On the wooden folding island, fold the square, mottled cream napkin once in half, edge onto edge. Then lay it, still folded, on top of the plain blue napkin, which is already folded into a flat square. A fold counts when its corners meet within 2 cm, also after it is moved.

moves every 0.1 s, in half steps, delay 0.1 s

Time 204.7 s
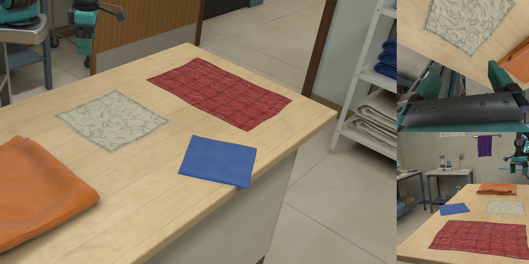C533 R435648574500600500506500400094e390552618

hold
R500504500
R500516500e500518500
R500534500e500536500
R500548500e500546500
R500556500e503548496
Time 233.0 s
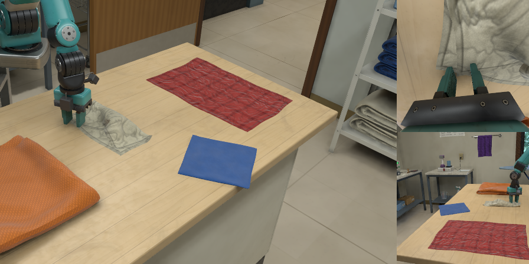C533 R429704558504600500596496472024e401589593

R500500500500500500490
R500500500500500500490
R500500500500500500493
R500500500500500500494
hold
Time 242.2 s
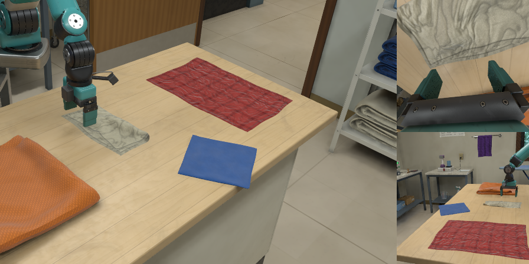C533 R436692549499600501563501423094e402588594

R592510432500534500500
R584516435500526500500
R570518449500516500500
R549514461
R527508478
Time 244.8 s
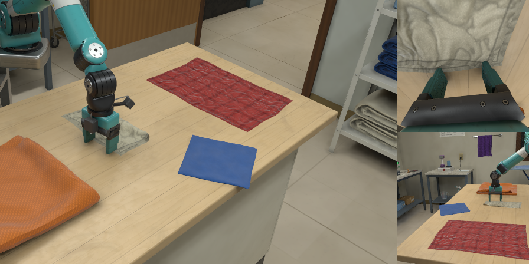C533 R452704532501600499583499445072e413606581

hold
hold
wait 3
R510508497500500500522
R517508492
R513508492
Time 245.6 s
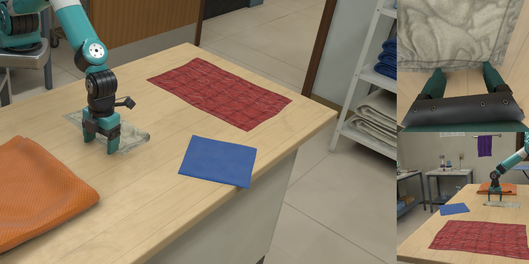C533 R453704532501600499583499445086e414607581

R504508498
hold
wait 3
R500498500
R504486501500498502500
R517462508500486502500
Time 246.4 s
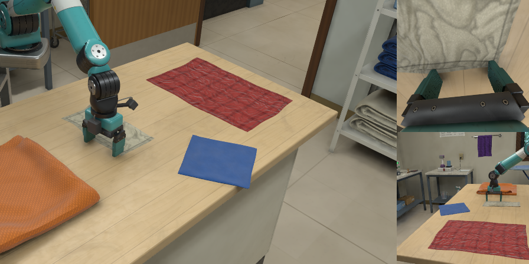C533 R454704531500600500584500445094e415608581

R534442516498470500500
R560440528498452500500
R584456538500438500500
R601476545500436500500
R603488547500444500500
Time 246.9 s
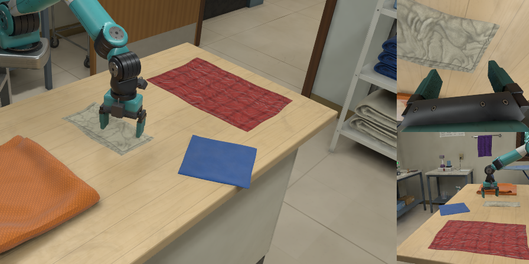C533 R469692538500600499598500481094e419605587

R588498541500462500500
R564502530500480500500
R534502516500492498500
hold
hold
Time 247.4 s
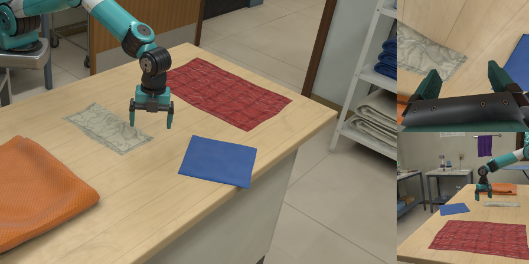C533 R486691545500600499600500505094e429612591

R500502500
R498504500502500502462
R492518501502500504500
R486534500501500506500
R486548502
R490552501
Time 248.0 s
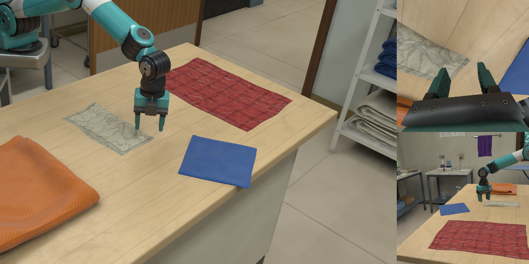C533 R484695545498600500600502505056e429614590

R494544501
R498528500
R498516500
R500512500
R500508500
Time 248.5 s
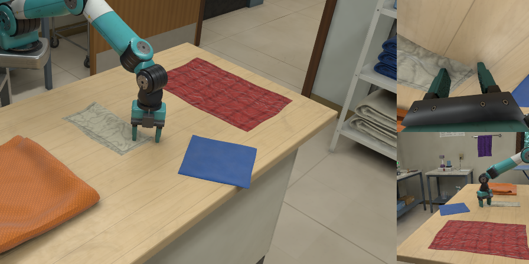C533 R483704546497600500600503505056e431617589

hold
hold
R500506500502500500460
R500506500502500500460
R500506500500500500460
hold
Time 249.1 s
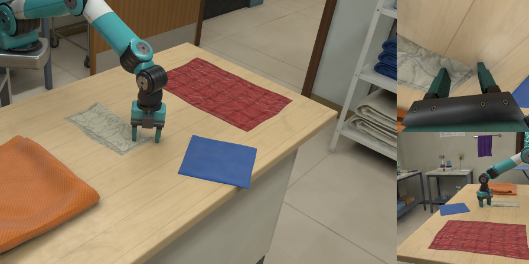C533 R483704546497600500600503505056e431618589

hold
R500506502502500500490
R500506502502500500491
R498506500502500500490
R500506500500500500490
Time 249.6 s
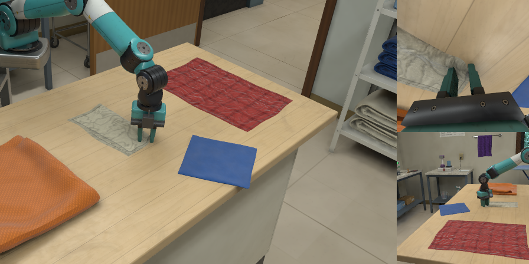C533 R483704546497600500600503505015e431618589

R500506500500500500490
R500506502502500500493
R500506502502500500495
hold
hold
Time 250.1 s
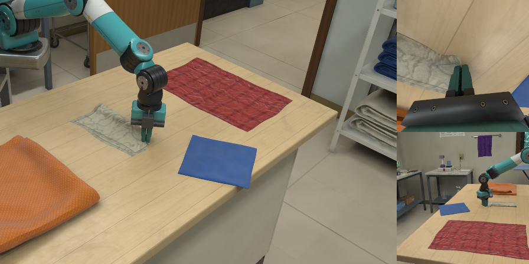C533 R483704545497600500600503505003e431618589

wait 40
R506478483499506496500
R515452462499512492500
R523450441496516488500
R525474430492516487500
R528490424486518484500
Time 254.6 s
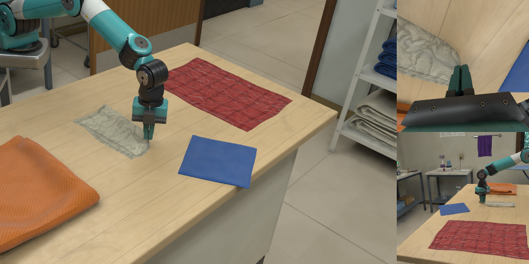C533 R485697539502600499600498498003e429619586

R530496423481518478500
R535500429479514475500
R537498429478510473500
R542500432476508471500
R540498438474508471500
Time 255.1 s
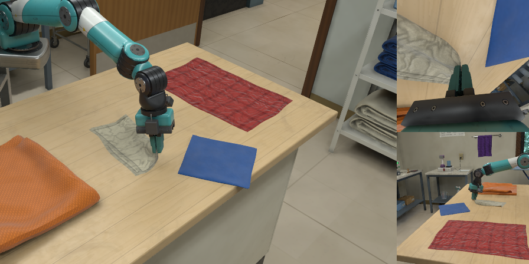C533 R494696519520596482597478486003e429628580

R543496442474506471500
R538494449474504473500
R524496469484502482500
hold
hold
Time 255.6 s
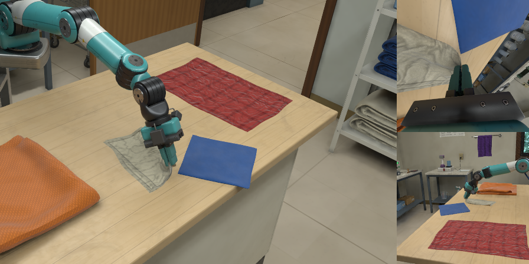C533 R503695506539584463588455489003e430634578

hold
hold
hold
R517496490489496495500
R534492481476490489500
R544494478470486486500
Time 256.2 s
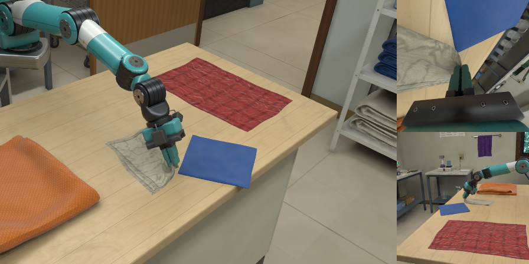C533 R505694504542581459587452493003e430635578

R543490476470484486500
R548492478470484486500
R550494481468484486500
R556496497468482490500
R560496514471480494500
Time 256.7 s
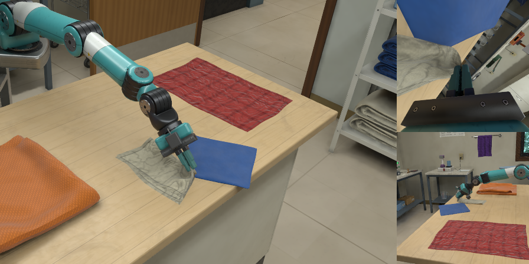C533 R517693499557562446580443520003e433644578

R561498536478480499500
R559500553484480504500
R557498563487480508500
R553500566489478507500
R549500566491480507500
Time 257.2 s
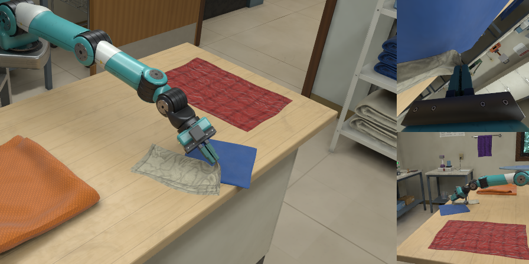C533 R533692511566554448575451543003e438653583

R547500568491480507500
R548500572489480507500
R545502569489480506500
R543504569491482505500
R539506566493482505500
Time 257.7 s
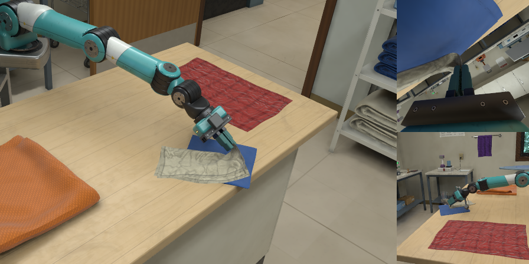C533 R545693528571554455569460561003e444653591

R531508552494486503500
R521510534496492502500
R510508517498496502500
hold
hold
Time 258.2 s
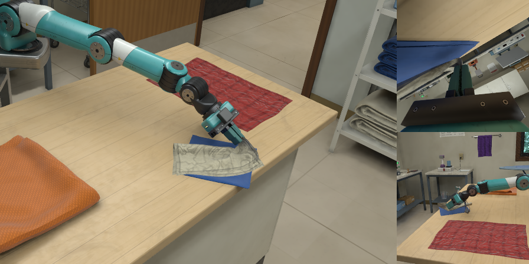C533 R551694538573554459564464568003e447656596

hold
hold
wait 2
R500496502500500498528
R500490502
R501478504
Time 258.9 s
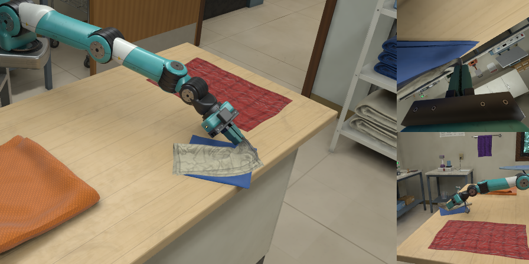C533 R551694538574554460564464568003e447656596

R499466504502500500500
R500444512504500498500
R496426519509504495500
R482422535533520488500
R464432547558538482500
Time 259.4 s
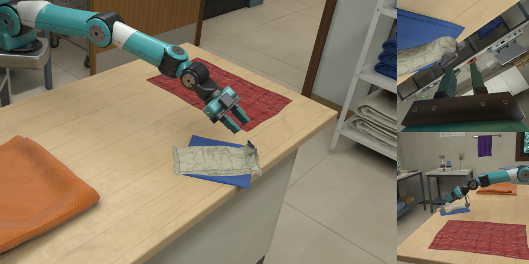C533 R551681541575554461564458564031e446643597

R456452552572548481500
R460470550572550483500
R464484545573554485500
R467488543573556487500
R467492541571560489500
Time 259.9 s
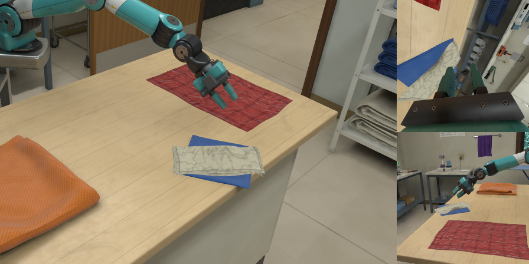C533 R540671554568565466568426495031e440618603

R469492540569562491500
R469494540567564491500
R468496536566566493500
R470498536562566494500
R474498534554562497500
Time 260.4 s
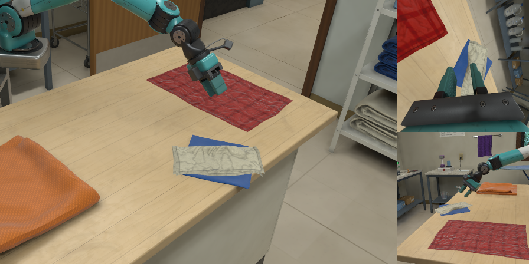C533 R532670564557578474537447423031e436609607

R484500520532540498500
R495500507512516500500
hold
R500500500
hold
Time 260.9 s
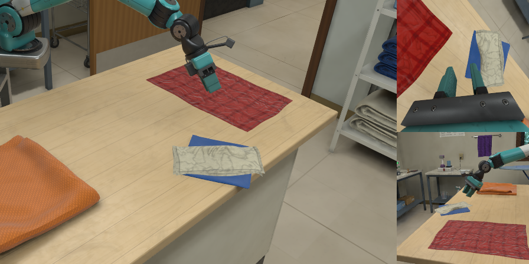C533 R530670568552582477516464408031e435607609

hold
hold
hold
hold
hold
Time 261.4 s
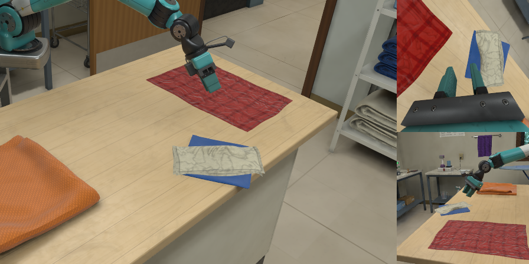C533 R530670568552582477516464408031e435606609

hold
hold
hold
hold
hold
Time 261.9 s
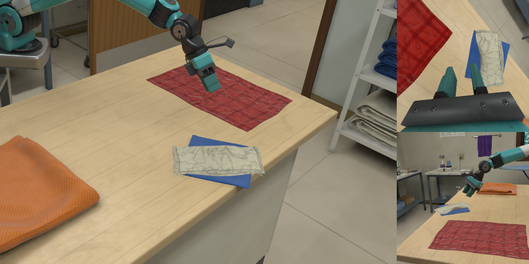C533 R530670568552582477516464408031e435606609

done
